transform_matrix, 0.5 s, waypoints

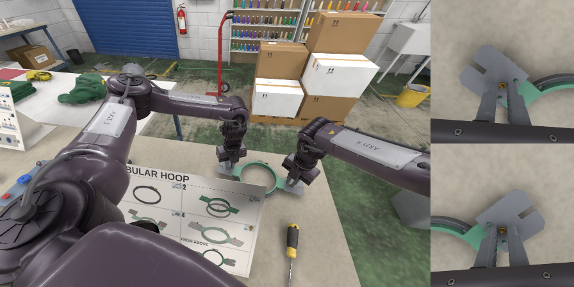R 578 -5 42, 0 0 -100, -28 -96 0, 13. L 509 236 43, 0 0 -100, 77 -64 0, 13. Base. Head 34 46. Camera 124 47 624, 57 39 -72, 56 -83 0
right matrix: 0.959 -0.283 -0.001 0.578 -0.283 -0.959 0.004 -0.005 -0.002 -0.003 -1.000 0.042; gripper: 0.013
left matrix: 0.641 0.767 0.001 0.509 0.767 -0.641 -0.001 0.236 0.000 0.001 -1.000 0.043; gripper: 0.013
base: 0.000 0.000 0.000
head: 0.599 0.800

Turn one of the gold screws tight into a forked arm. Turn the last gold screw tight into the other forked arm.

right matrix: 0.764 0.646 0.001 0.577 0.646 -0.764 0.007 -0.005 0.005 -0.005 -1.000 0.042
left matrix: -0.375 0.927 0.002 0.509 0.927 0.375 0.000 0.236 0.000 0.002 -1.000 0.042
